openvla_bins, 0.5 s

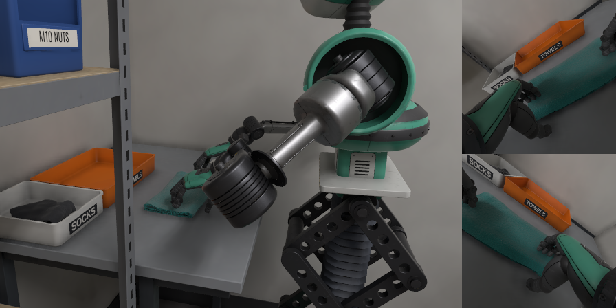R -68 82 1244, -20 96 20, -97 -22 8, 66, tips 15 6 124, 21 87 125, 4 88 125, -13 88 122, -27 86 110. L -104 140 1042, -18 89 42, 96 26 -12, 67, tips 15 -6 124, 21 -87 125, 4 -87 125, -12 -87 122, -27 -89 109. Base. Camera 470, 5 -96 -29

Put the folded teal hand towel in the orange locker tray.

120 133 131 128 128 128 176 128 128 128 128 128 128 128 128 128 128 128 128 128 128 128 121 133 131 128 128 128 177 128 128 128 128 128 128 128 128 128 128 128 128 128 128 128 128 128 128
